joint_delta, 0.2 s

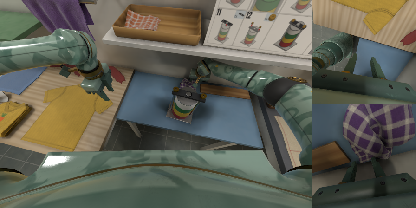R joints 70 34 -86 69 -146 70 -138, 615 -276 34, 36 -10 -93, 28 96 0, 43. L joints 93 52 -91 125 120 -107 8, 386 205 212, 0 1 -100, 99 -16 0, 40. Torso joints 348. Base. Camera 128 -1 586, 48 0 -88, -1 -100 0

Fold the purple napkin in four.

R502489499486510491479500 B500500500
